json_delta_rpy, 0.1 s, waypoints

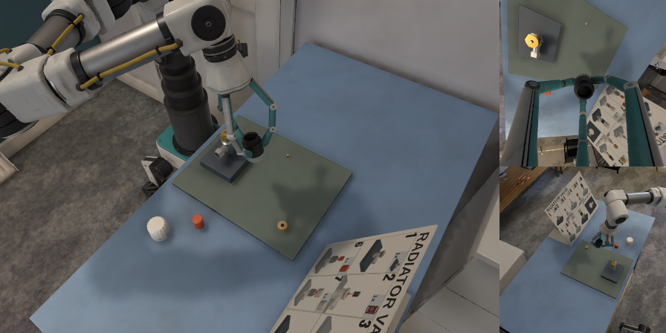R 518 -289 187, 29 -6 -95, 94 -18 30, 32, tips 0 -20 198, 21 12 199, -19 12 199. Base. Camera 817 -674 779, -37 46 -81, 82 57 -5

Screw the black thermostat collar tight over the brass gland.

{"arm": {"position": {"x": -108.8, "y": 42.1, "z": 12.2}, "rotation": {"roll": 3.2, "pitch": 17.1, "yaw": 40.6}, "grip": 0.10, "thumb": {"thumb_x": 0.0, "thumb_y": 24.6, "thumb_z": -8.9}, "index": {"index_x": -35.5, "index_y": -20.8, "index_z": -15.8}, "middle": {"middle_x": 35.1, "middle_y": -20.9, "middle_z": -16.5}}, "base": {"forward": 0.0, "left": 0.2, "turn_left": 0.0}}
